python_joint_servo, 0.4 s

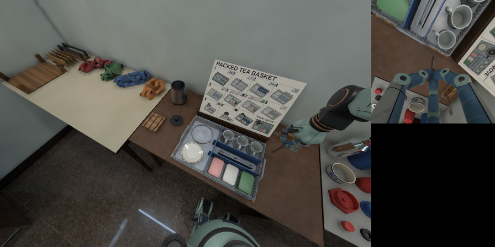R joints 4 10 110 0 51 -6, 420 -35 212, 0 -1 -100, 100 2 0, 0, tips 0 -9 146, 6 4 145, -6 4 145. Torso joints 263. Base. Head 28 58. Camera 34 243 698, 47 25 -85, 48 -88 0
arm.servo_j([0.078, 0.180, 1.918, 0.004, 0.893, -0.103])
arm.gripper.move(0.000)
arm.move_thumb(0.000, -0.009, 0.146)
arm.move_index(0.006, 0.004, 0.145)
arm.move_middle(-0.006, 0.004, 0.145)
torso.move(0.263)
base.move(0.000, 0.000, 0.000)
head.move(0.495, 1.007)

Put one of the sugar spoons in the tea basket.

arm.servo_j([-0.041, 0.055, 2.198, -0.010, 0.742, 0.023])
arm.gripper.move(0.006)
arm.move_thumb(0.000, 0.009, 0.135)
arm.move_index(-0.008, -0.011, 0.133)
arm.move_middle(0.006, -0.009, 0.135)
